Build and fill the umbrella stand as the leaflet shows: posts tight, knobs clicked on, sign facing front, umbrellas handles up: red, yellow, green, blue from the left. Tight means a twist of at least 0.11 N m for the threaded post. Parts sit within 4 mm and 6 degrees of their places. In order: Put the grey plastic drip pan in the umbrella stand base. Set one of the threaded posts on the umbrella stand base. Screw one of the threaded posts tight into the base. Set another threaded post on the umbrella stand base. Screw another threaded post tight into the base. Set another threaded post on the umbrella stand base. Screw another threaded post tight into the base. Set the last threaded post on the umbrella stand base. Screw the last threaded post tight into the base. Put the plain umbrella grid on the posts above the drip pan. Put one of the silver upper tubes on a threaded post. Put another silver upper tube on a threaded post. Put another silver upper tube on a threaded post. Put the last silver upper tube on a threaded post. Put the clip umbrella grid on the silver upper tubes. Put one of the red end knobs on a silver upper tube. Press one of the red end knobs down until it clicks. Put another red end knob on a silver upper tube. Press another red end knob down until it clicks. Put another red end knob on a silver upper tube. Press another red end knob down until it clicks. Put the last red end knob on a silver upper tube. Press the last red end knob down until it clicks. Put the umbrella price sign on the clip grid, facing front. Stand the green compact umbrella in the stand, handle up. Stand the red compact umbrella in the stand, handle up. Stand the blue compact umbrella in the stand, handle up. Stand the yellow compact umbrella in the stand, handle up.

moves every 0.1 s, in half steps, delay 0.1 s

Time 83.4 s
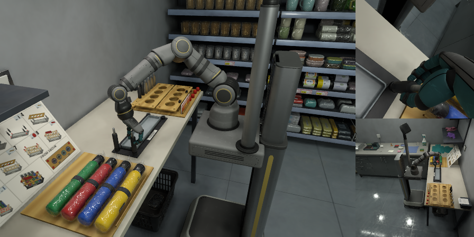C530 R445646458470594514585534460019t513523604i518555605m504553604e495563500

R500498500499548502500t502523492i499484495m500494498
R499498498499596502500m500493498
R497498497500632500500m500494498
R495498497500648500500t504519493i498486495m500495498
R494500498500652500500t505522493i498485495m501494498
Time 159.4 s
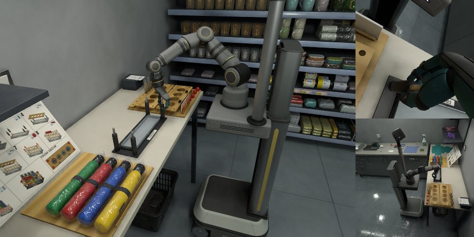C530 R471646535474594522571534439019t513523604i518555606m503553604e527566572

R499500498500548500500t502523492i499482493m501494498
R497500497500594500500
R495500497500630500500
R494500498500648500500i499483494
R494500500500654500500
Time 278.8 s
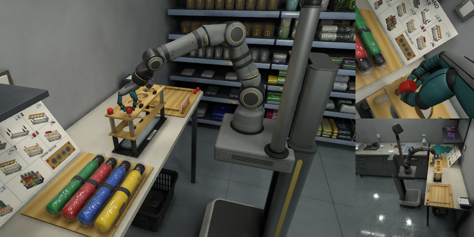C530 R444609459500600501400500496017t512524604i518555605m503553605e544545485

R503508505496500499500
R502512507497500497500
R501514504
R501514502
R499514502
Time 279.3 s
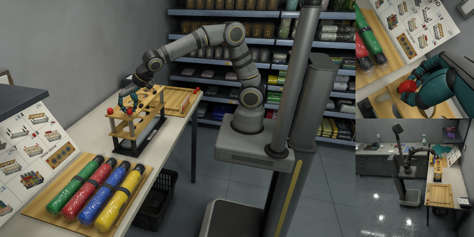C530 R445611459501600499400501496017t512524604i518555605m503553605e543545486

R499512502
hold
hold
hold
hold
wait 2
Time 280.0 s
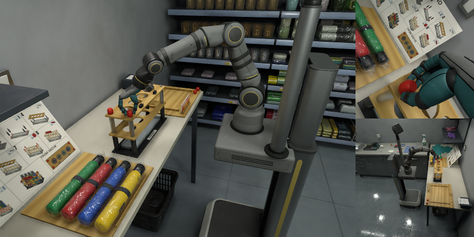C530 R445613459502600499400502496017t512524604i518555605m503553605e543545486

R501500502
R503500505
hold
R501498502
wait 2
R499500502t502509498i499493498m501496498
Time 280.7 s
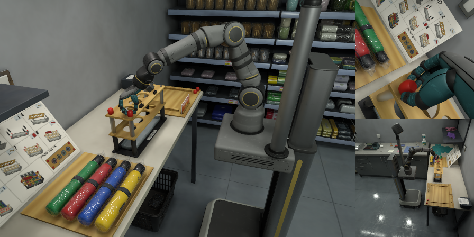C530 R445613459502600499400502496017t512524604i518555605m503553605e543545486

R499502502t501507499i499495499m501497499
Rt500502500i500498500m500499500
Rt499500500i500501500m499501500
Rt499499500i500501500m499502500
Rt500498500i500502500m500502500
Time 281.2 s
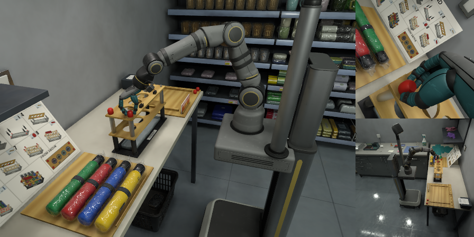C530 R445613459502600499400502496019t513523605i518556605m503553605e543545486

Rt500498500i500502500m500503500
Rt500498500i500503500
Ri500502500
Ri500501500
Ri500499500m500503500
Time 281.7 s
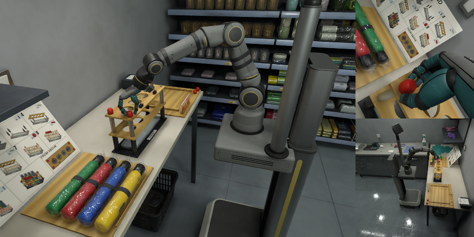C530 R445613459502600499400502496025t512520605i518559605m503556605e543545486

R499496502i500499500
R499480502
R498464501
R481466501e487506509
R465480499i500501500
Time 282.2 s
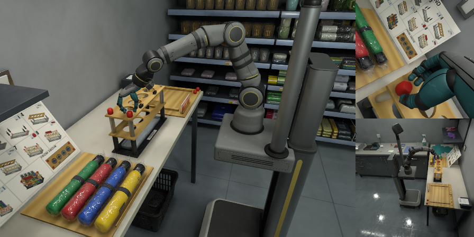C530 R445610459502600499400502496026t512520605i518558605m503559605e543545486

R465496499
R477508500
R492514500
R499518502
R499524502
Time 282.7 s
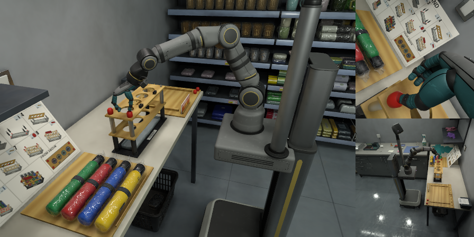C530 R440609459501600499400501496027t512520605i518559605m503559605e538547487

R499528502t501500500
hold
hold
hold
R498518501
R498510501
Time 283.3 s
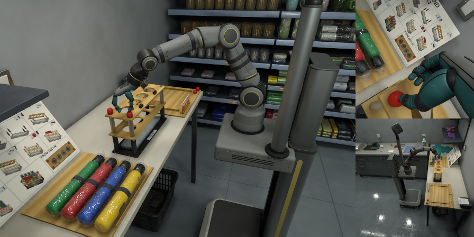C530 R440609459502600499400502496027t513520604i518559605m503559605e538548487

R498502501t500499501
R500494506t501495501i500503500m501504500
R510484523499504502500t501491501i500506500m501506500
R524478550499508502500t500490500
R543480586499514502500t500495500m500503500
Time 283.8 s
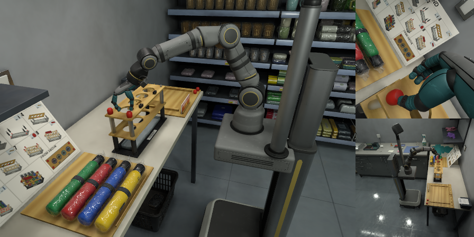C530 R440608461502600499400502497036t513514605i518563605m504564605e539547487

R560490617500518500500t499500500
R569498638500522500500t500502500
R574502648500524500500
R576504651502524501500
R578504651502524499500
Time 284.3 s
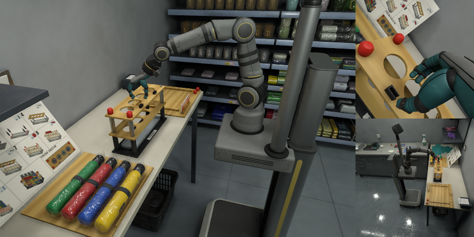C530 R453607485501600498401501511040t513513605i518565605m504565605e553542487

R578504651501524498500
R577502653501524498500
R575502653500524500500
R576504651502524501500
R576506651502524501500
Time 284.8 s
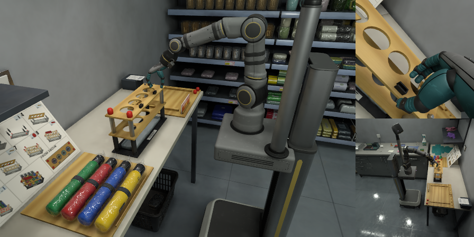C530 R468607516500600499404501527040t513513605i518565605m504565605e563540483

R578508651501524498500
R576516651501524498500
R576526651501524498500
R575538646502524501500
R573548644502524501500
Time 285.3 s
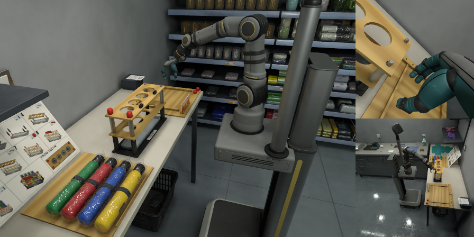C530 R484610546500600499410501543040t513513605i518565605m504565605e564540487

R572554643502522501500
R572560641502522499500
R572562641502522499500e490526584
R573562639502524501500
R572560641502524501500
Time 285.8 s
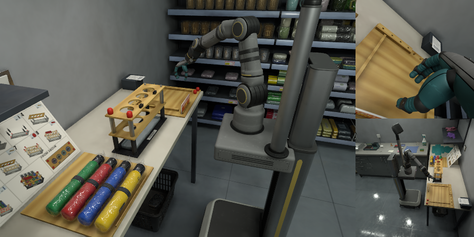C530 R498622575500600499417501556040t513513605i518565605m504565605e560543500

R570560641502522501500
R570560641502522501500
R569562638502522501500
R565568629502522501500
R559576613502520501500
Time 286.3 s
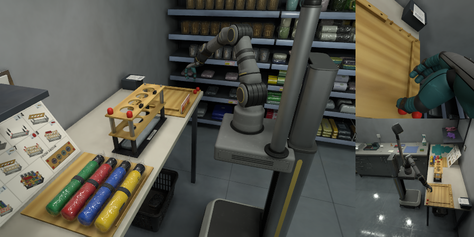C530 R513634603500600499427500569040t513513605i518565605m504565605e560553520

R540580581
R524574550502508501500
R508552523
hold
R499510502
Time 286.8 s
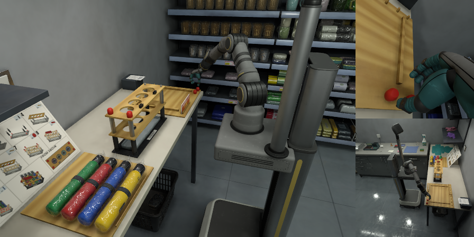C530 R520648617500600500433500574040t513513605i518565605m504565605e560565533

hold
hold
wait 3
R497498497
hold
hold
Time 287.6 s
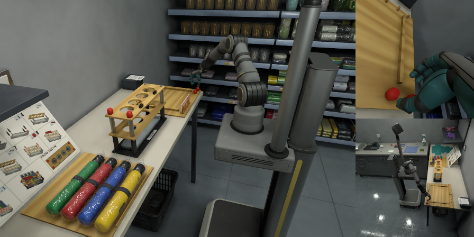C530 R520649617500600500433499574040t513513605i518565605m504565605e560566533

hold
hold
R500526500
R499552502499500498500
R499570502
R499568502
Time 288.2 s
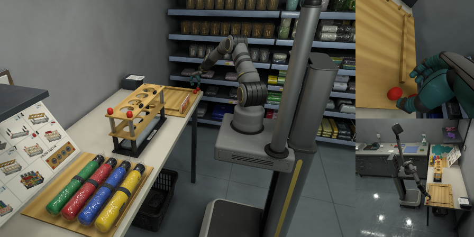C530 R520652617500600500433500574040t513513605i518565605m504565605e560567534

R500548500
hold
hold
Rt500503500i500498500m500497500
Rt500506500i500495500m500495500
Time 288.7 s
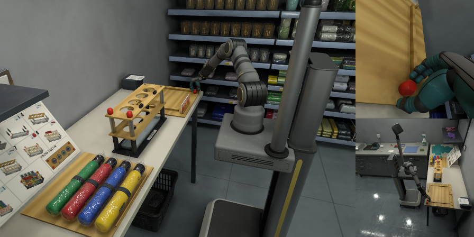C530 R520661617501600500433501574040t513513605i518565605m504565605e560572537

Rm500495500
Rt500505500i500495500m500495500
Rt500505500i500495500m500495500
Rt500505500i500495500m500495500
Rt500505500i500495500m500495500
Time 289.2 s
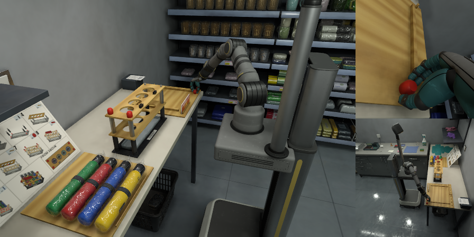C530 R520661617501600500433501574026t513520605i518558605m504558605e560572537

Rt500505500i500495500m500495500
Rt500500499i500499500m500495500
Rt500503499i500498500m500499500
Rt500508498i500496499
Rt501513497i500494498m500499499
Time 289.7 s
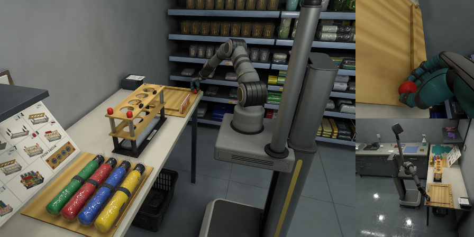C530 R520661617501600500433501574020t513521605i518554606m504553606e560572537

Rt500510498
Rt501509498m500497498
Ri499494498
hold
Ri499494498
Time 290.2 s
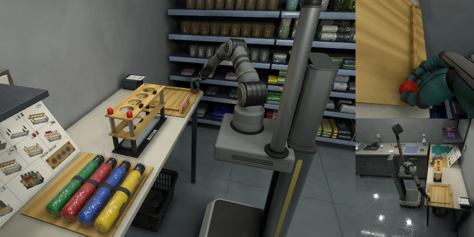C530 R520661617501600500433501574018t513524605i518554605m503554605e560572537

Rt501510497
Ri500493498
R498484499m500497499
R498456499
R492424492
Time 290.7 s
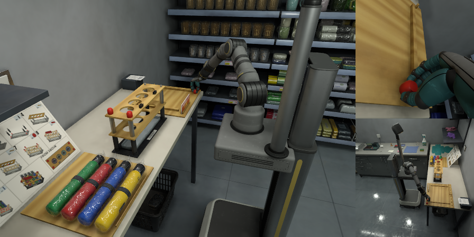C530 R520661617501600500433501574017t513524604i518554605m503554605e560572537

R482400474t502511497
R461394450
R440400422i499492498m500496499
R425412401
R417420391
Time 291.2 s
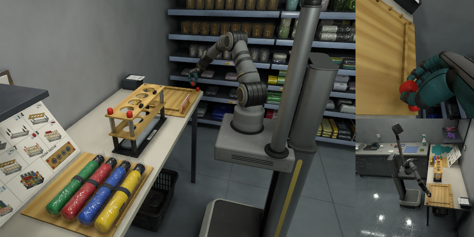C530 R515643611500600500433500574017t513524604i518554605m503554605e558560528

R414422388
R413424386
R413424386
R413424386
R414424386
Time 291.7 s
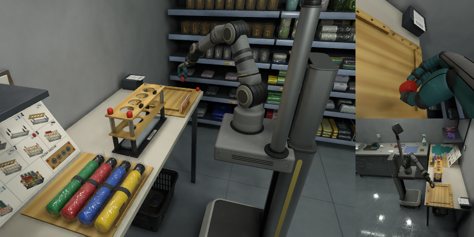C530 R497627588501600500433500574017t513524604i518554605m503553605e553548509

R413424386
R410426387
R408430388
R398438392
R389448398
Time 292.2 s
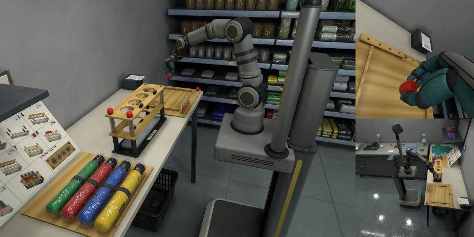C530 R479612565501600500433501574017t513524604i518554605m503553605e552543495

R380464408
R373480418499500502500
R387500435
R413522452
R446530471
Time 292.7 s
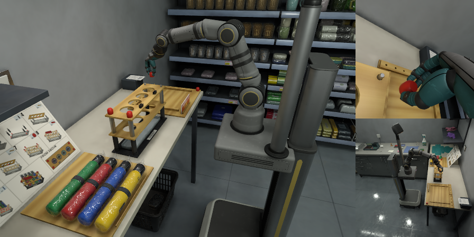C530 R456605547501600500433501574017t513524604i518554605m503553605e543546492

hold
hold
hold
hold
hold
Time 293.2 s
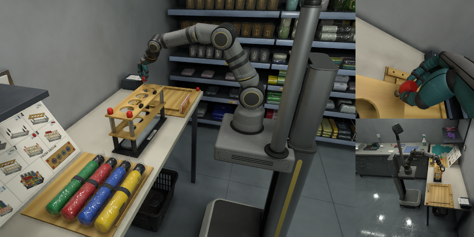C530 R449609543500600500433500574017t513524604i518554605m503553605e538548492

hold
hold
R501500502
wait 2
R502506501498500501500
R502510499495500503500
R502514499
R502514499
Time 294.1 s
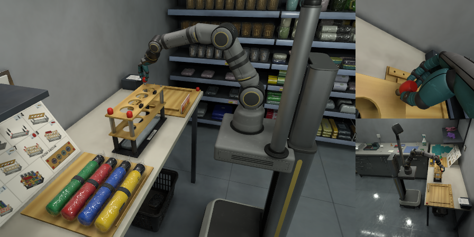C530 R449610543499600498433501574017t513524604i518554605m503553605e538548492

R502514501
R500514500
hold
R500506500
hold
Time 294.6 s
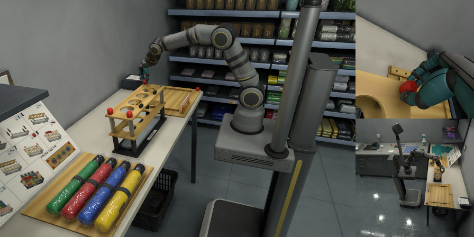C530 R449613543499600498433501574017t513524604i518554605m503553605e538548492

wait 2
R499502502
R499504502t500508498i499493498m501497499
Rt500503500i500498500m500499500
Rt500499500i500501500m500501500
Rt500499500i500501500m500501500
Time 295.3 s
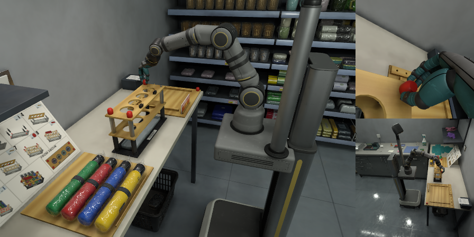C530 R449613543499600498433501574018t513523605i518554605m503554605e538549492

Rt500499500i500502500m500502500
Rt500498500i500503500m500503500
Rt500497500i500503500m500503500
Rt500498500i500503500m500503500
hold
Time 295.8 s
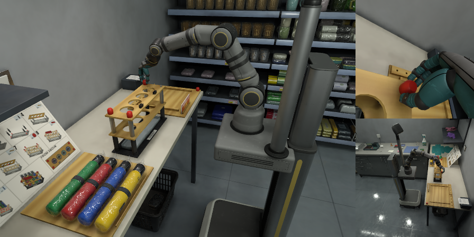C530 R449613543499600498433501574025t513520605i518558606m503557605e538549492

hold
R500496500
R500480500
R499464504i500499500
R490466516
R480480528
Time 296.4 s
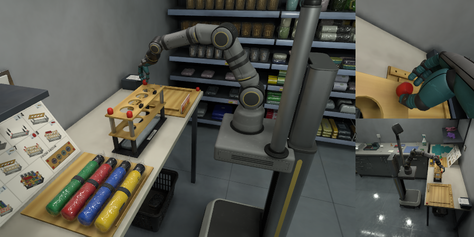C530 R449610543499600498433501574027t513520605i518559606m503559605e538548492

R481496526
R487508517
R496514507
R499518502
R499524502
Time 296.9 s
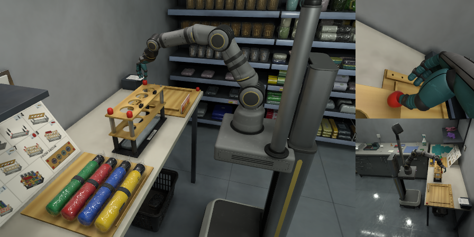C530 R447609546499600498433501574027t513519605i518559606m503559605e536550494

R499528502
R499528504
hold
hold
hold
R497518503
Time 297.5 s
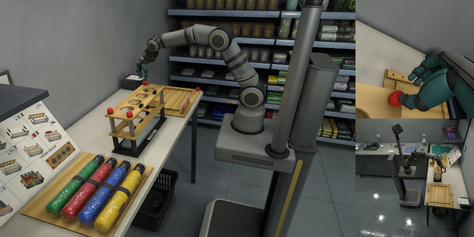C530 R447609546498600497433501574027t513519604i518559606m503559605e535551495

R497510503
R499502504
R503494505t499498501i500503500m500503500
R518490519t499493500i500507500m500507500
R537490541t499492500
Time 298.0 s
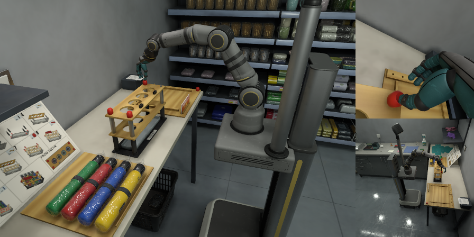C530 R447609546499600497433502574030t513518605i518560606m503560605e536551495

R566504569t500495500
R589522594t500499500
R603538610
R612546617502500499500
R615550620
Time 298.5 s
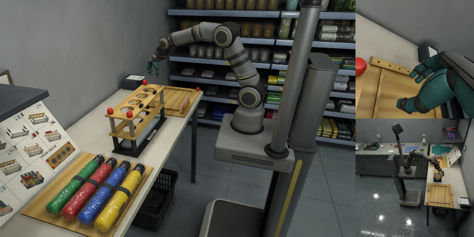C530 R462612562499600498433501574040t512513605i518566606m503566605e542548498

R615550620
R615550620
R615550620
R617550620
R617552620
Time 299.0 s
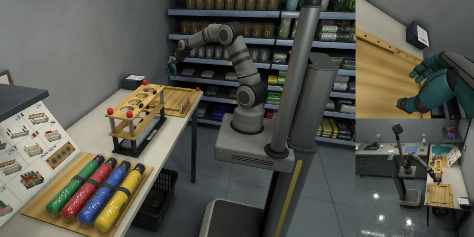C530 R485622587499600498433501574040t512513605i518566606m503566605e548549509

R615552620502500501500
R615552620
R615550620502500499500
R613552619
R607558611
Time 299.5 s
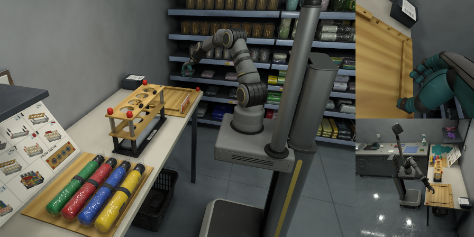C530 R508633611500600499433501574040t512513605i518566606m503566605e555558525

R598566599
R572572573502502501500
R544572545
R520554520
hold
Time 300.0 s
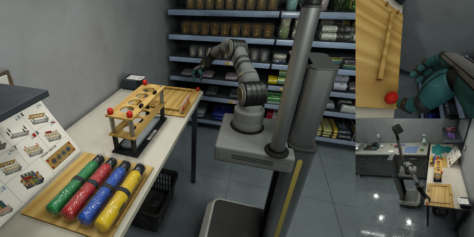C530 R524646627500600499433501574040t512513605i518566606m503566605e562573538

hold
hold
hold
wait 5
R498524499
R499550502502498499500
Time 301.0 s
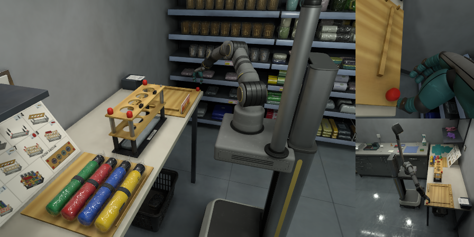C530 R525649628500600500433500574040t512513605i518566606m503566605e562575539

R499568502
R500568500
R500548500
R500526500
hold
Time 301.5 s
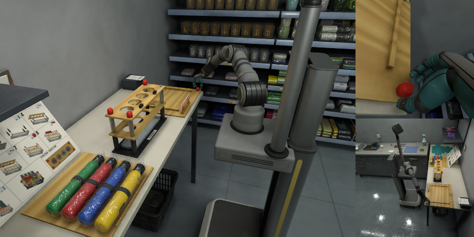C530 R525660628500600501432500574040t512513605i518566606m503566605e563580542

Rt500504500i500496500m500497500
Rt500506500i500494500m500495500
Ri500494500m500495500
Rt500505500i500493500m500495500
Rt500505500i500493500m500495500
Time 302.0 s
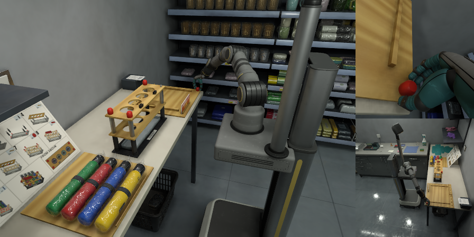C530 R525661628500600501433500574031t513517605i518561606m503561605e563581542

Rt500505500i500493500m500495500
Rt500505500i500493500m500495500
Rt500501500i500497500m500495500
Ri500499499m500495500
Rm500495500
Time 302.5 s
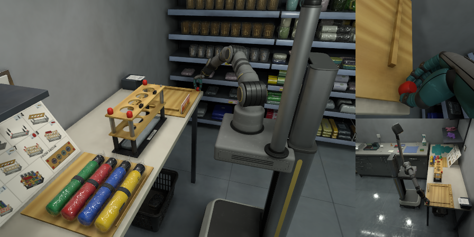C530 R525661628500600501433500574020t512521605i518553606m503554605e563581542

Rm500494500
Rt501507498i499495499m500499499
Rt501512497i499493498m500499498
hold
Rm501498499
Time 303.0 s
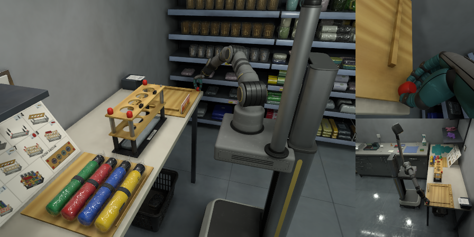C530 R525661628500600501433500574018t513522605i518553605m503552605e563581542

hold
Rt501509498i500493498
hold
hold
R498470499
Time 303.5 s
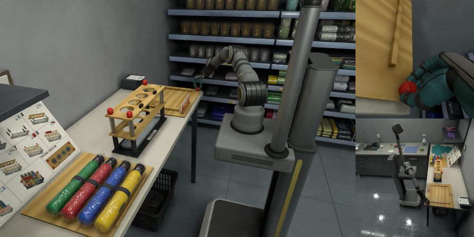C530 R525661628500600501433500574018t512522605i518552605m504552605e563581542

R497438495
R487406478
R477394455
R459398423
R443410396
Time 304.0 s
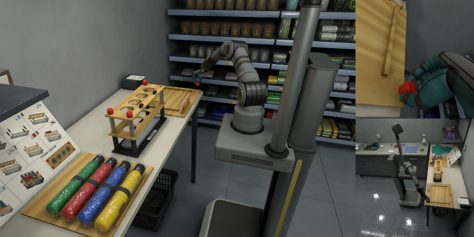C530 R523649626500600501433499574018t512522605i518552605m504552605e562572538

R433420379t501511498i499492498m500496499
R429426369t501512497
R430428367t501513497i499491497m500496498
R428430365
R428430365
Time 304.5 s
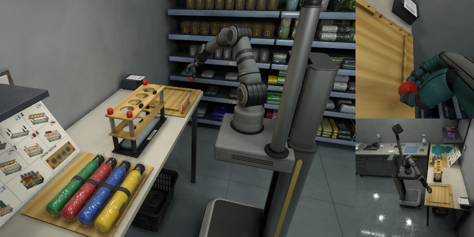C530 R511632603500600501433499574017t512522605i518552606m504552605e559553519

R428430367
R430430367
R430430367
R428430367
R426432366498500501500
